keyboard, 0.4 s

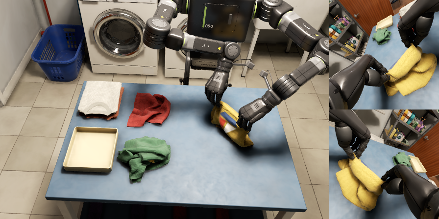R 243 919 911, 9 99 -6, -57 0 -82, 0, tips 12 48 123, 23 58 127, 2 53 128, -12 47 122, -27 49 109. L 330 920 798, -4 99 10, 94 0 35, 0, tips 20 -39 125, 22 -55 127, 5 -52 124, -13 -47 121, -28 -49 109. Base. Camera 1034, 1 73 69, 100 -2 0

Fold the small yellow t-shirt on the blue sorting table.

R> a2 L> a1
